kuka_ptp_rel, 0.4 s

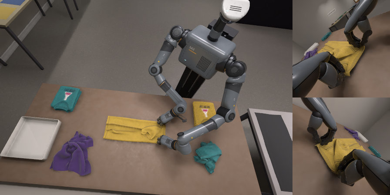R joints 43 10 -87 83 6 -94 118, 475 75 17, 7 -4 -100, 89 -45 8, 0, tips 18 44 119, 25 59 123, 6 62 123, -14 60 121. L joints 29 34 -32 75 81 -63 -63, 583 165 17, 2 -9 -100, -23 97 -9, 0, tips 18 -44 119, 25 -59 123, 6 -62 123, -14 -61 121. Torso joints 741. Base. Camera 891 160 1085, -41 -28 -87, -67 74 7

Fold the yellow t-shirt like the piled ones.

R: PTP_REL {A1 0.13, A2 0.22, A3 0.22, A4 -0.17, A5 0.11, A6 0.36, A7 -0.27}
R: GRIP(0.0)
R: SET_thumb({thumb_x 0.0, thumb_y 2.8, thumb_z -0.4})
R: SET_index({index_x -0.3, index_y -2.6, index_z -0.2})
R: SET_middle({middle_x 0.0, middle_y -2.9, middle_z 0.0})
R: SET_ring({ring_x 0.4, ring_y -2.4, ring_z 0.0})
L: PTP_REL {A1 0.34, A2 -0.45, A3 -0.25, A4 -0.41, A5 -0.23, A6 0.17, A7 0.16}
L: GRIP(0.0)
L: SET_thumb({thumb_x -0.2, thumb_y -1.3, thumb_z 1.3})
L: SET_index({index_x -0.2, index_y 2.7, index_z 0.2})
L: SET_middle({middle_x 0.0, middle_y 2.3, middle_z 0.1})
L: SET_ring({ring_x 0.3, ring_y 2.8, ring_z 0.0})
